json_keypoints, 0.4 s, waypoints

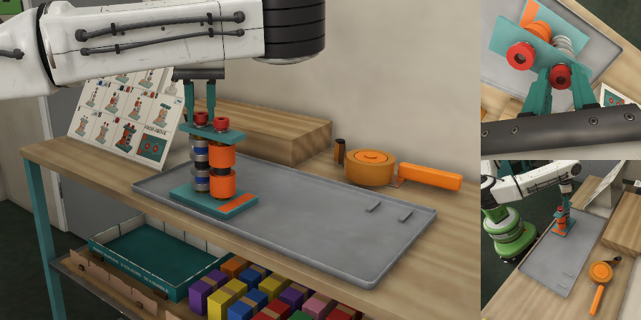R 751 134 184, 0 0 -100, -79 61 0, 29. Camera 248 -585 432, 60 71 -37, 76 -64 0
{"arm": {"points": [751.8, 134.4, 304.1, 770.7, 119.5, 184.0, 731.7, 149.5, 184.2]}}

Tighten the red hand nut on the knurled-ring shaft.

{"arm": {"points": [751.8, 134.0, 303.7, 754.6, 115.2, 183.6, 748.1, 153.7, 183.8]}}
